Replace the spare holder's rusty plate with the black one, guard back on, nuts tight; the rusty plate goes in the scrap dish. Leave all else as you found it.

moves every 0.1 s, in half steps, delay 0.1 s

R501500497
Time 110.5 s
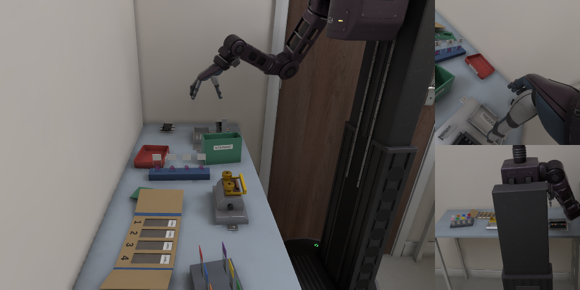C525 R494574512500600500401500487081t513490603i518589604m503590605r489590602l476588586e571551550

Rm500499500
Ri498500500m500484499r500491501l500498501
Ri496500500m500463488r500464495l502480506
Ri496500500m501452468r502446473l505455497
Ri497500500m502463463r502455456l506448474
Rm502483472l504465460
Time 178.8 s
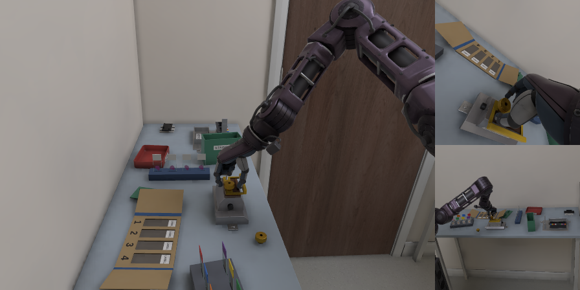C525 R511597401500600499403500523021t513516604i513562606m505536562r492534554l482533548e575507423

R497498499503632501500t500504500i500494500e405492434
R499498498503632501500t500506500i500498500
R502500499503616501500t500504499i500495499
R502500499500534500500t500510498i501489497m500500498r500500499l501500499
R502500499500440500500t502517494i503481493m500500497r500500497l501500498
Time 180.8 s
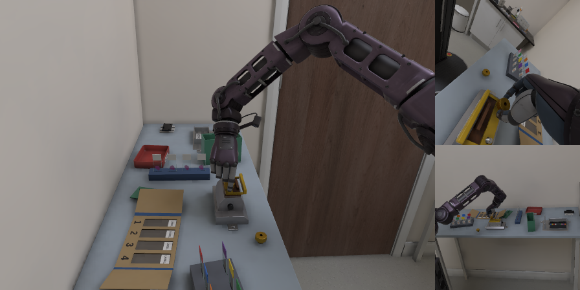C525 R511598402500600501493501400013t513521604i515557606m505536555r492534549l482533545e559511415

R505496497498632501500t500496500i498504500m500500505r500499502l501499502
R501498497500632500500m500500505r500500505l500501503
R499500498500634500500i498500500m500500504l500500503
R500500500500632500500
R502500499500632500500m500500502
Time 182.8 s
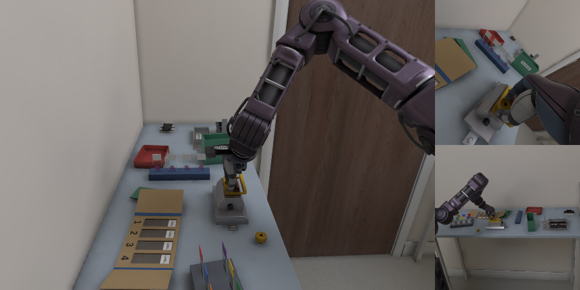C525 R511597402500600500473500596010t513523604i513555605m505536559r491534552l482533547e556508410

R502498496500368500500t501521493m500500497r500500498
R502498496500366500500e589504553
R502498496500366500500m500500497r500501498l500501498e564486524
R502498496499368503500
R501498497499368503500
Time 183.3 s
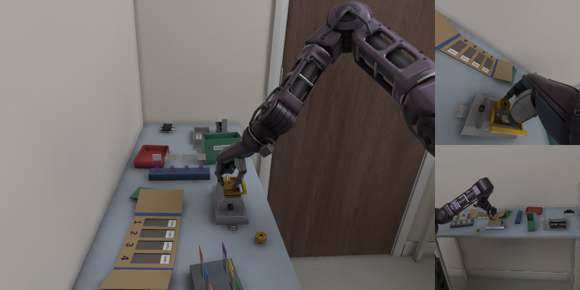C525 R511597402501600500402501519010t513523604i513555605m505536555r491534550l482534545e576508423

R501498497500368500500t503520493m500501499r500501498l500501499e453474458
R501498497502366499500
R502498499501368497500
R502498499499368498500t501511498i501489497e431538479
R503498498499368498500t499500500i500499500m500499500r500500501
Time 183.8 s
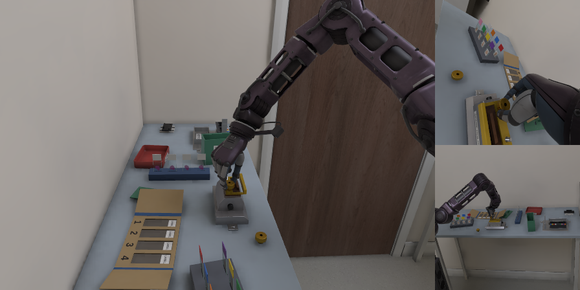C525 R511597402499600501441500419011t513523604i513555605m505537553r492535548l481535543e567505416

R503498498499422498500t499497500i500502500
R503498498499518498500t499496500i501504500
R502498496500596500500t499494500i500505500m500500503r500500502l500500501
R505498497498628501500i500505500m500500505r500498503l501498504
R502498496498632501500t500497500i499503500m500500505l500499503
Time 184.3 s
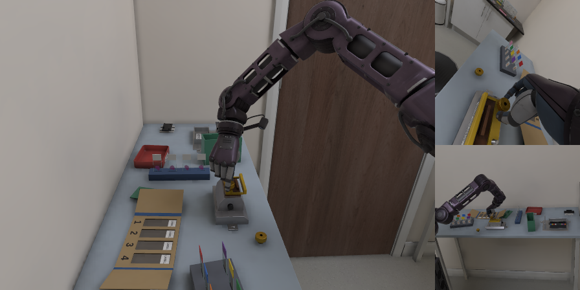C525 R511597402500600500466500406016t512519604i514559606m505536553r492535549l481535543e563507415

R501498497500634500500m500500505r500498503l501498505
R500498500502632499500t501500500m500500505r500500502
R502500499502632499500r500500502
R503500501502632499500r500500502e513548537
R501500502502634499500l500500501e471540511
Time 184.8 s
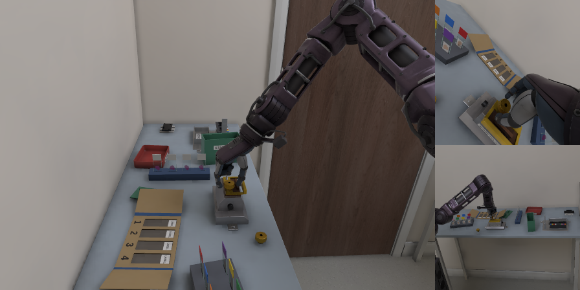C525 R511597401500600499401500490021t512516604i513562606m505536561r492533553l482533549e577505422

R499498503503634501500t500505500i500494500r500501502e431516477
R497498499503632501500
R497498499503632501500i500494500e403492431
R499500498503632501500t500504500i500498499
R501500497503578501500t500504500
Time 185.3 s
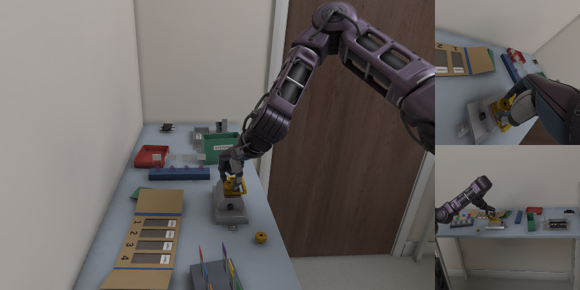C525 R511597402500600499448501585014t513520604i513558606m506536562r492534555l482533550e562509416

R501500497500484500500t500504499i500493498
R503498501500404500500t501510497i502484496m500500498r500500498l500500498
R506498501500372500500t502518494i503477493m500500497l501500498e592508573
R503498498500366500500t501521493i504478492r500500497
R502498496500366500500m500500497l501501498e594506553
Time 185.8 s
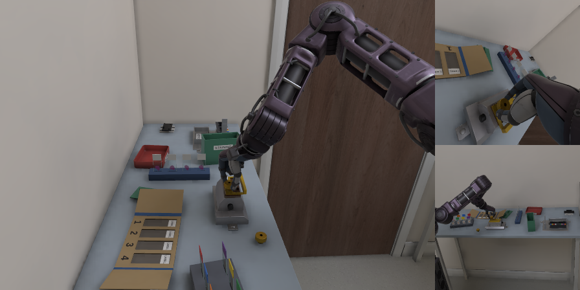C525 R511597402500600500435500576011t515522604i513555605m506536560r492534554l482533549e565509418

R502500496500366500500t499521493i504478492m500500497r500500498
R502498496501366502500r500500498l500500498
R502498496501366502500m500500497r500500498l500500498
R501498497500366500500e443460446
R502498499500366500500t502519494i502479492m500500498r500500498l500500498
